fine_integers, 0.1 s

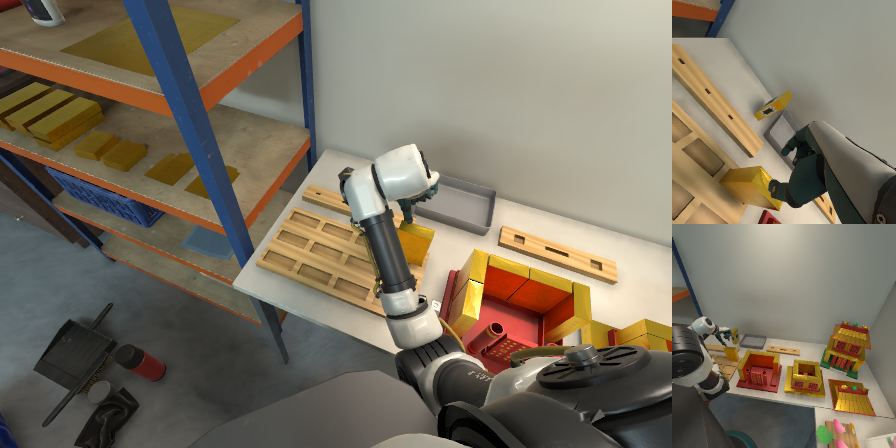R 440 -352 163, -16 -21 -97, 79 -61 0, 25, tips 15 19 124, 15 74 126, 6 44 74, -10 40 66, -22 39 59. Base. Camera 82 -31 693, 56 -23 -79, -36 -93 1
43986,-35230,16306,26931,13318,-3516,2451,1497,1944,12431,1487,7420,12560,611,4369,7395,-1015,4012,6567,-2156,3919,5949,0,0,0

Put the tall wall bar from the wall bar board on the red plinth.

41711,-35464,15537,27703,11941,-3626,2455,1482,1934,12437,1504,7457,12552,606,4386,7424,-1024,4035,6529,-2129,3922,5951,-4,1,1
